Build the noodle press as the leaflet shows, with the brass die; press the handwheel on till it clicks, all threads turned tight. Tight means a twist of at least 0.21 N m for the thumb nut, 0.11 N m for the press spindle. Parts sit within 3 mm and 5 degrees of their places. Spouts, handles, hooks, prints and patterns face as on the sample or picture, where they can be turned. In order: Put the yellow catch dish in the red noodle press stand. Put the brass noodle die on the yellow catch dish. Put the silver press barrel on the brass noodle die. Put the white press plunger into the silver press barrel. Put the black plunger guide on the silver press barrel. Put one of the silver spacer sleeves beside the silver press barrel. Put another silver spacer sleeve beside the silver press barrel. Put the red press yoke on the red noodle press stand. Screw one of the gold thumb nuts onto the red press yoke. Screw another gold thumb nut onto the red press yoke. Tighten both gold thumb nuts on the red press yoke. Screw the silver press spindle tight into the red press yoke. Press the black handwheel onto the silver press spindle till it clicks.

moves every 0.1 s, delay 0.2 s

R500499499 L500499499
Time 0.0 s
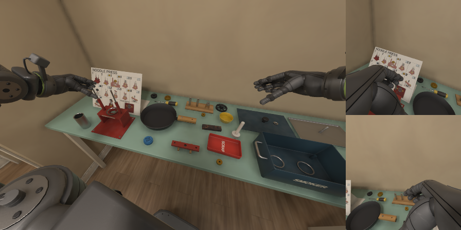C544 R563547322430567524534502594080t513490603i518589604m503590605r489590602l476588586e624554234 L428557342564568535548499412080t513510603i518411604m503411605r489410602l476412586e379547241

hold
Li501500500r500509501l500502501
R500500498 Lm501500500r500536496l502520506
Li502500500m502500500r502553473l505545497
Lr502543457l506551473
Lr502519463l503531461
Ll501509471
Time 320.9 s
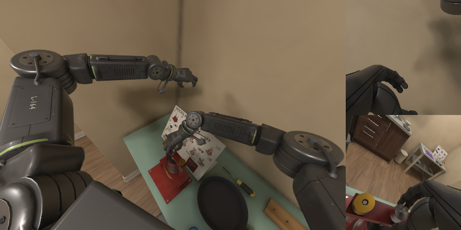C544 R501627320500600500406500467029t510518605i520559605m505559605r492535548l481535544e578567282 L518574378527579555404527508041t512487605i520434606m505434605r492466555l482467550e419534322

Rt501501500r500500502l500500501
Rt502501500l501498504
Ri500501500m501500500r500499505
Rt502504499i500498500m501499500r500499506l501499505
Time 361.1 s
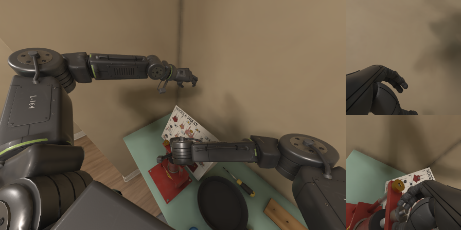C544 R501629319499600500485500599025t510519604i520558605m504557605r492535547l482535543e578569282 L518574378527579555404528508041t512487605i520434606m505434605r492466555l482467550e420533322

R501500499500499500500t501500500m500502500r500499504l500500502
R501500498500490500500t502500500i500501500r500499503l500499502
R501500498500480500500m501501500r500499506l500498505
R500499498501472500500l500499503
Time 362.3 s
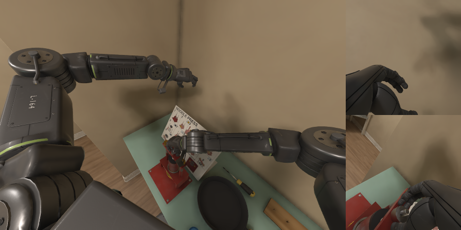C544 R501630319501600500426500567030t512518604i520561605m505560605r492534555l482533550e585560280 L518574378527579555404527508041t512487605i520434606m505434605r492466555l482467550e420533322

R501498500501468500500 Le500503501
R500498500501467500500
R500499498501467501500
R499499497500466501500
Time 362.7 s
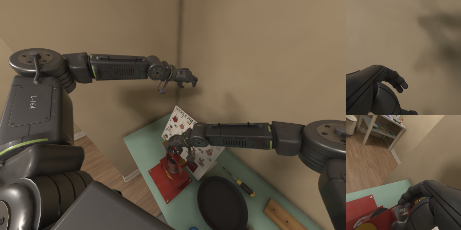C544 R502630320501600500407501537030t512518604i520561605m505560605r492534555l482533550e584555281 L518574378527579555404528508041t512487605i520434606m505434605r492466555l482467550e420533322

R500499497500468501500
R500499497500476501500
hold
R500499498
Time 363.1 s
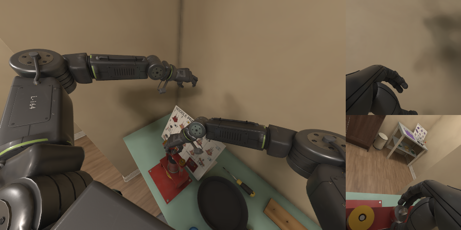C544 R501629320500600500400500502030t512518604i520561605m505560605r492534555l482533550e583563281 L518574378527579555404527508041t512487605i520434606m505434605r492466555l482467550e419534322

hold
hold
hold
Rt501504500i500496500m500495500
hold
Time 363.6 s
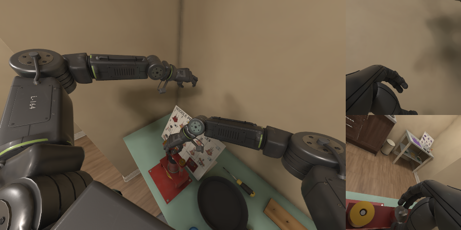C544 R501629319499600500400499494030t512518604i520561605m505560605r492534555l482533550e582566281 L518574378527579555404527508041t512487605i520434606m505434605r492466555l482467550e420534322

Rt500504500i500496500m500495500
Rt500499500i500496500m500499499
Rt500501500i500501500m500499499
Rt501513497i499495499m500493498r500500499l500500499
Rt503525492i498490497m499488496r500500497l500500498
Rt503529489i498487496m499486494
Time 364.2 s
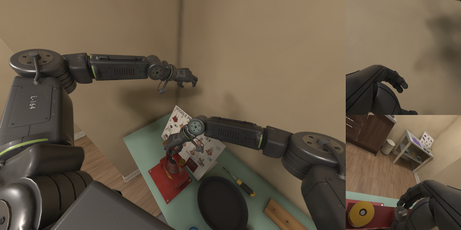C544 R501629319500600500400500494024t512519604i520557605m505556605r492534555l482533550e582566281 L518574378527579555404527508041t512487605i520434606m505434605r492466555l482467550e420534322

Rt503529489i498487496m499486494l500500498
Rt504529488i498485495m500485493r500500498l500500498
Rt504530488r500500498
Rt504530487m499484493r500500498l500500498
R500499498500505500500r499500498
R501499498500513500500t504531487r499500498l500501498
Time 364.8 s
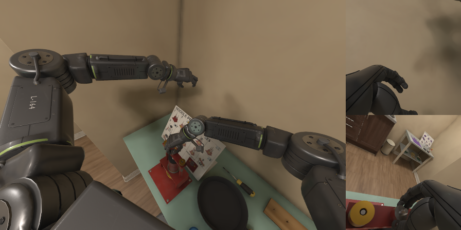C544 R501629319500600500400500494020t512522604i520555605m506555605r492534551l482533547e582566281 L518574378527579555404527508041t512487605i520434606m505434605r492466555l482467550e419534322

R500499498500521500500r500500498e505483500
R500499499500525500500
R500499499500527500500r500501499l500501498
R500499499500528501500e501478501
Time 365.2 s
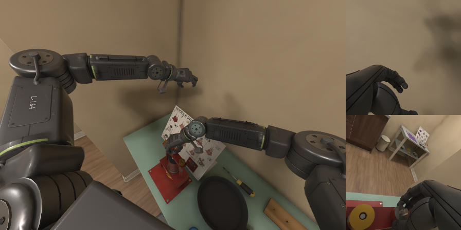C544 R501629319500600500400500505020t512522604i519555605m503554605r492534549l482534544e583564281 L518574378527579555404527508041t512487605i520434606m505434605r492466555l482467550e419534322

R500499498500523501500t506532486i498484494r500501499e503488499
R500499498500515501500
hold
hold
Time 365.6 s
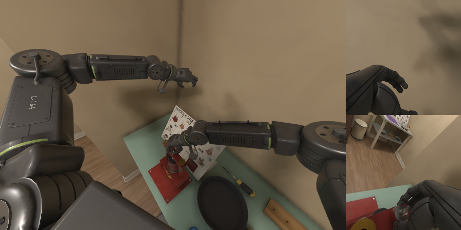C544 R501629320500600500406500534019t509523604i520555605m503554605r492535548l482535543e584556281 L518574378527579555404527508041t512487605i520434606m505434605r492466555l482467550e420534322

Rt510532486r499501499
hold
R500499499500502500500
R500499498500512500500
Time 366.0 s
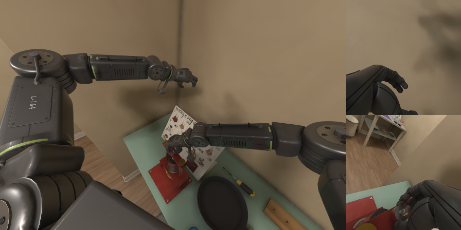C544 R501630319499600500408499540019t508523604i521554605m503554605r492535547l482535543e584556281 L518574378527579555404527508041t512487605i520434606m505434605r492466555l482467550e419534322

R500499498500521500500
R500499498500520500500
Rt512532485i497484494
hold
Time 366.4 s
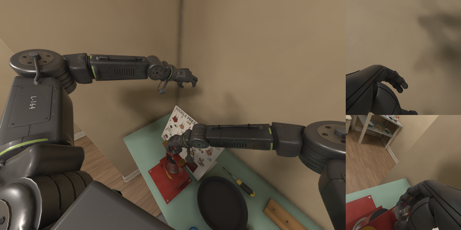C544 R501630319500600500412500548019t508523604i521554605m503554605r491536547l481535542e584556281 L518574378527579555404527508041t512487605i520434606m505434605r492466555l482467550e419534322

R500499499500503500500
hold
hold
hold
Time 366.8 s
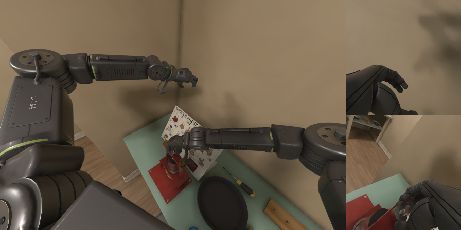C544 R501630319499600500418500558018t508523604i521554605m503554605r491536547l481535542e585557281 L518574378527579555404527508041t512487605i520434606m505434605r492466555l482467550e419534322

Rt507517495i498492498m501492497
Rt500501500i500500501m500499500
Rt500499500i500501500m500501500
Rt500499500i500502500m499502500
Rt501499499i500502499
Rt501499500i500503500m500503500
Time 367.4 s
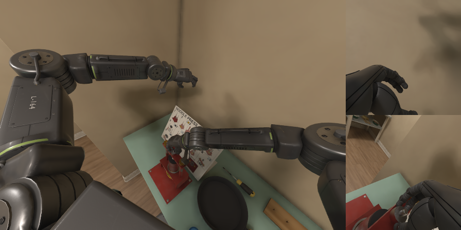C544 R501630320500600500419500558023t507520604i522555605m504555605r491536547l481535542e585557281 L518574378527579555404527508041t512487605i520434606m505434605r492466555l482467550e419534322

Rt503497500i500504500m501504500r500499503l500499503
Rt504498501i499503501
R501500498500495500500i499502500m501502500r500499506l501498505
R501500498500486500500t502500500i499501500m501501500r500499503l501500503
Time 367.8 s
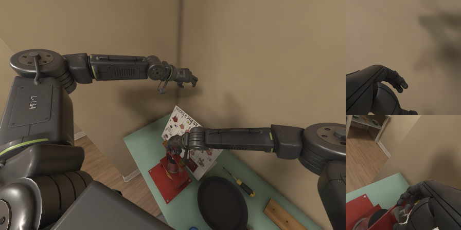C544 R501630320500600500419500558029t509518604i521559605m504559605r491535548l481535544e585557281 L518574378527579555404527508041t512487605i520434606m505434605r492466555l482467550e420534322

R501499498501478500500t501501500l500500502
R501499499501474500500t501501500r500500502l500500501
R500499499501473500500l500500501
R500499499500472500500l500500501
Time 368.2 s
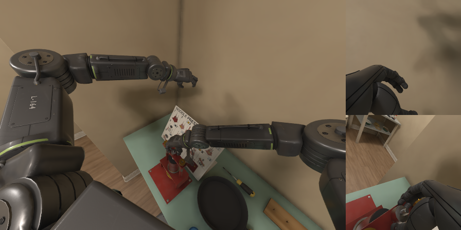C544 R501630319500600500411500545030t512517604i520560605m505560605r491534552l482534548e584555281 L518574378527579555404527508041t512487605i520434606m505434605r492466555l482467550e420534322

R500499498500476501500r500500502
R500499497500484501500l501500501
hold
hold
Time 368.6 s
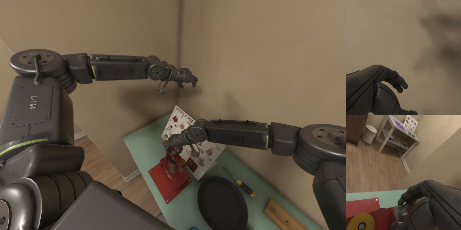C544 R501630320500600500402500518030t512518604i520561605m505560605r491534555l481534549e584559281 L518574378527579555404527508041t512487605i520434606m505434605r492466555l482467550e420534322

R500499498l500499501
hold
Rt500503500i500498500m500497500
Rt500505500i500496500m500495500
Ri500495500m500495500
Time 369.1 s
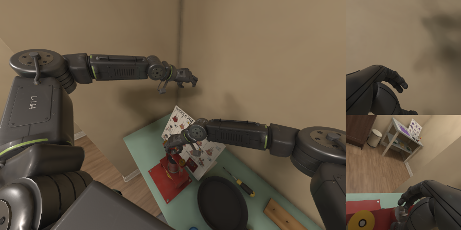C544 R501630319500600500401500514030t512518604i520560605m505560605r491534555l482533550e584561281 L518574378527579555404528508041t512487605i520434606m505434605r492466555l482467550e420534322

Rt500499500i500495500m500495500
Ri500495500m501500500
Rt501515496i499494498m500493497r500500499l501500499
Rt503531489i498489496m500487494r500500497l501500498
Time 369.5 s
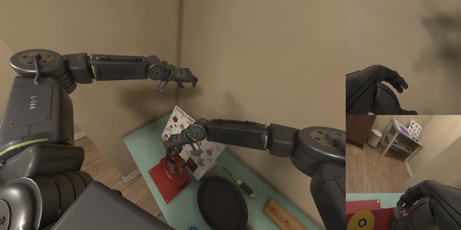C544 R501630319500600500401500514024t512519605i520556605m505556606r491534555l482533550e584561281 L518574378527579555404527508041t512487605i520434606m505434605r492466555l482467550e420534322

Rt505540481i497483493m499482491
Rl501500498
Ri497481493m499481491r500500498l501500498
Rr500500498
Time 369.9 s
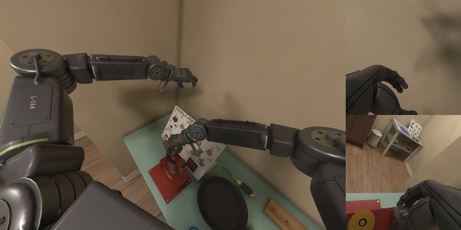C544 R501630319500600500401500514020t513523604i520555605m505555605r491534553l482533548e584561281 L518574378527579555404527508041t512487605i520434606m505434605r492466555l482467550e419534322

Rr500500498l500500498
R500499498500501500500
R500499499500508500500r500500498l500500498
R500499499500517500500
R500499498500523500500e500481501
R500499498500527500500r500501498l500501499e501484501
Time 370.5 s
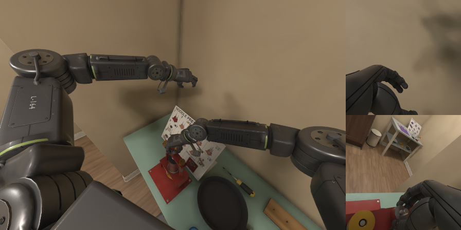C544 R501630319500600500401500516019t512523604i521555605m505555605r492534550l482533545e584560281 L518574378527579555404527508041t512487605i520434606m505434605r492466555l482467550e419534322

R500499499500528500500
R501499499500527501500
R501499500500520501500t512537481i496484493m499480490r500501499l500501499
hold
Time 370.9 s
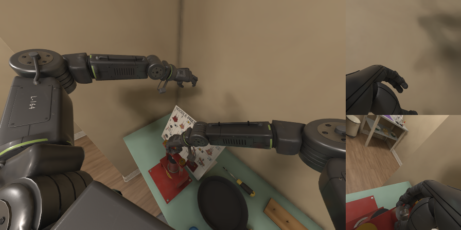C544 R501629319500600500409500542018t507523604i521553605m505555605r492534548l482534544e584554282 L518574378527579555404528508041t512487605i520434606m505434605r492466555l482467550e420534322

Rt515537481r500501499
hold
hold
Rt516537480i497483493
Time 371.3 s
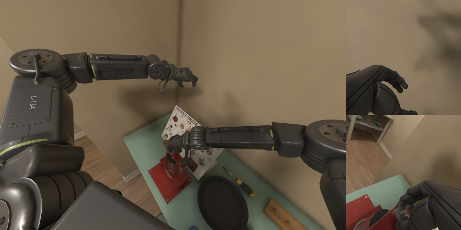C544 R501629319499600500417499556018t506523604i520553605m504555605r492535547l482535543e585555281 L518573378527579555404527508041t512487605i520434606m505434605r492466555l482467550e420534322

R501499500500504499500
R501499500500511500500
R501499500500513500500
R502499500500511500500t517538480
hold
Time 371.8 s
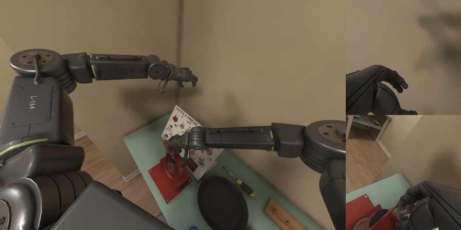C544 R501629319500600500419500559019t506523604i520553605m504555605r492536547l482535543e585556281 L518573378527579555404527508041t512487605i520434606m505434605r492466555l482467550e420534322

R501499500
Rt517538480i497481492m500482491
hold
Rt514530487i497485494m501487494
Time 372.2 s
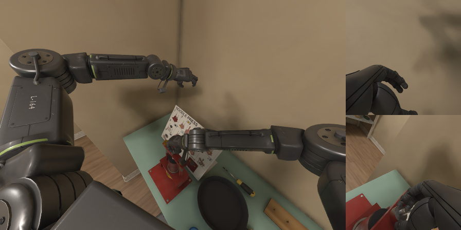C544 R501629319499600500425500566018t508523604i520555605m504554605r492536547l482535543e585558280 L518574378527579555404527508041t512487605i520434606m505434605r492466555l482467550e419534322

Rt505511498i499495499m502497499
Rt499499500i499500500m502502501
Rt499499500i500501500m501503501
R499499496t499499499m500504500
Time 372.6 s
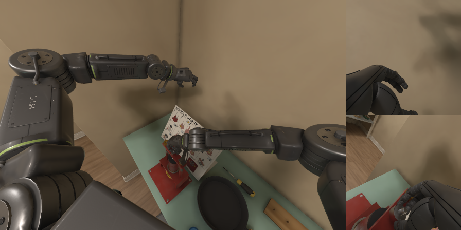C544 R501629320500600500425500566018t509523604i520556605m503552604r492536547l482535543e585558280 L518574378527579555404527508041t512487605i520434606m505434605r492466555l482467550e419534322

Rt500499500i500502500m500503500
Rt502495500i500505500m500506500r500499501l500500501
Rt504496500i500504500m501506500r500498503l501498502
Rt504498500i500501500m501503500r500499505l500499504
